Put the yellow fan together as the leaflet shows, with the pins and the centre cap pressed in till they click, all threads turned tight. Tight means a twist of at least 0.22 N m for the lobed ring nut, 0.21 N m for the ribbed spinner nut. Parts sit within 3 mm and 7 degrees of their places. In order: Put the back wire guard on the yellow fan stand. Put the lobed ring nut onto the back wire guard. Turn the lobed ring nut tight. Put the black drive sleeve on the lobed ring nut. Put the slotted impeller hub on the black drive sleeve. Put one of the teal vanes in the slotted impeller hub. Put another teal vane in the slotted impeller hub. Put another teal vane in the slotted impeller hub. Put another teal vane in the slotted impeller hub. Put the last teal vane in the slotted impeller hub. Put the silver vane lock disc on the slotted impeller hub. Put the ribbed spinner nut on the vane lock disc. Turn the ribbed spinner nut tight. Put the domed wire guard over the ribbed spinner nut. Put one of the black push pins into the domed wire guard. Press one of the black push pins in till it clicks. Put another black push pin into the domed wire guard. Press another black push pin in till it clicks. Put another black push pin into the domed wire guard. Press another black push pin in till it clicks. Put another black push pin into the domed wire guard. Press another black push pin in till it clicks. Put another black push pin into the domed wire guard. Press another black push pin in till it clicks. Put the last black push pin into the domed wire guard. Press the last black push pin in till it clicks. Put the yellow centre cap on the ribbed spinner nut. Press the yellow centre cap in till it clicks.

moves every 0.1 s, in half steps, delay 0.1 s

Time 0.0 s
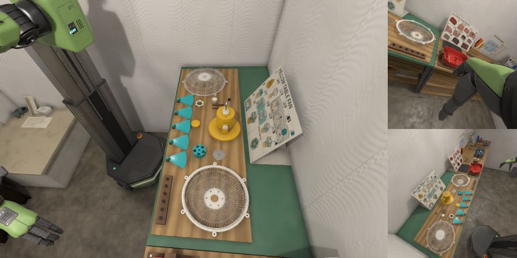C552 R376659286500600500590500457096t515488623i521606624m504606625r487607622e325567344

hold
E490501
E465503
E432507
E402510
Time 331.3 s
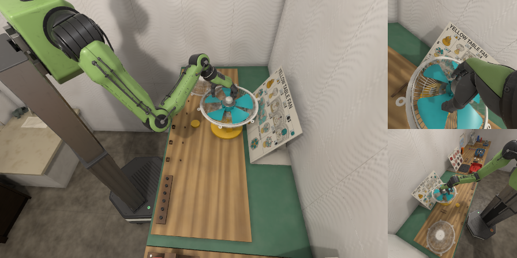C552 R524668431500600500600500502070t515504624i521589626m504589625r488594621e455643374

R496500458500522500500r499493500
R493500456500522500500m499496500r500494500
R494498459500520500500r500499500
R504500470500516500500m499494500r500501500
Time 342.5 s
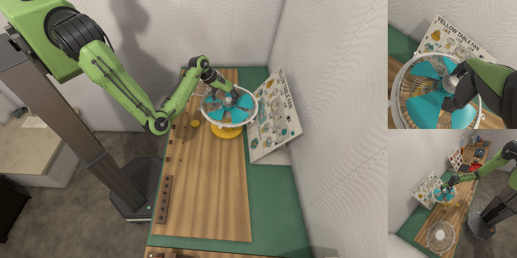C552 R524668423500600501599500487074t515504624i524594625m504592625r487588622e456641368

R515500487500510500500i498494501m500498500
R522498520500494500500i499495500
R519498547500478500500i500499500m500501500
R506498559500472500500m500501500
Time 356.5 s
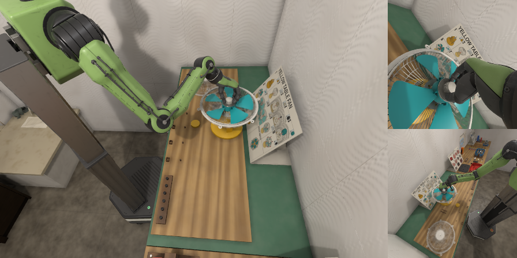C552 R530669423507597478597499525025t515527625i521569626m504566626r488563622e458640371

R501500498508514502500t502525491
R503500499523542503500t502526491i499482494m500492497r500499500
R504500497534562504500t503526491
R503500495539568502500t506529489i499481494m500491497
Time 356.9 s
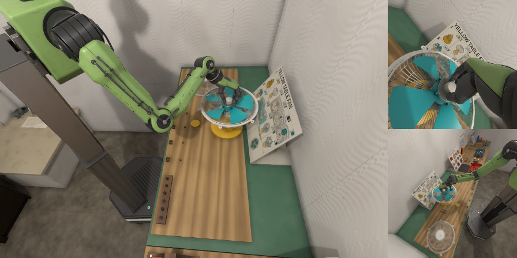C552 R530669423503599485599498512023t513528624i521567626m504565625r488560622e459640371

R500498491538568499500t509529489
R498496490540568495500t512529489
R498496490536562495500
R499496493526550497500
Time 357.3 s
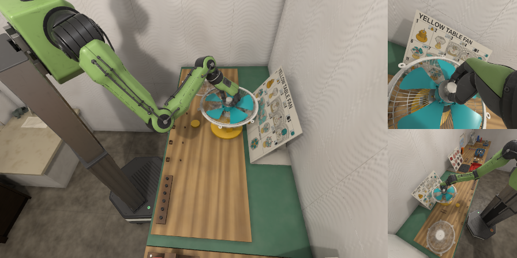C552 R531669423502600509595501469022t509529624i521566625m504566625r488560622e459640370

R499496497515532501500t514529489
R498498499506514501500t516530488
hold
Rt518531488i498484494
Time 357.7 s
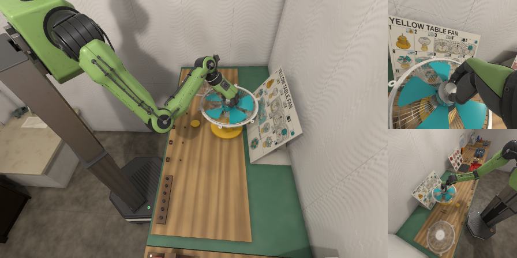C552 R531669422508597524582507443021t507528624i522565625m504564625r488560621e459640370

hold
R499498502t510516496i499492498m500496499
Rt499500500i500499500m500500501r500501500
Rt499499500i500501500m500502500r500503500
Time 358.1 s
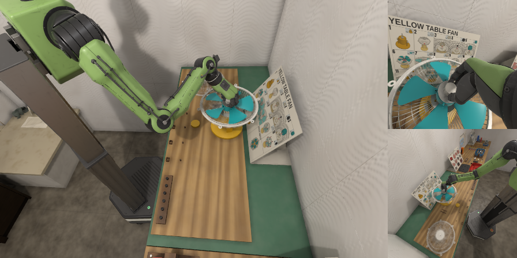C552 R531669422509597524582507443022t508528624i522565625m504564625r488560621e459640369

R499498502502502501500t499498500i500503500m500504500r500504500
Rt500497500i500504500m500505500r500505500
Rt502493499i500508499m500508500r500511500
Rt505486500i499513500m500514501r500513500
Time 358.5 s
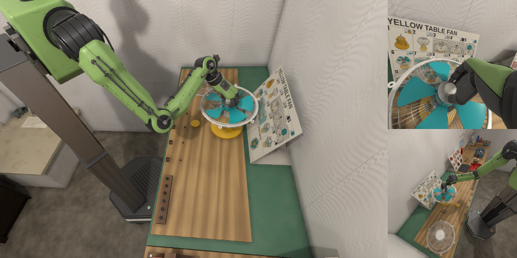C552 R531669422509597524581508442028t507524624i522568626m504567625r488563621e459640370

Rt506489500i499510500m500511500r500513500
Rt505494500m500508500r500510500
Rt503499500
hold
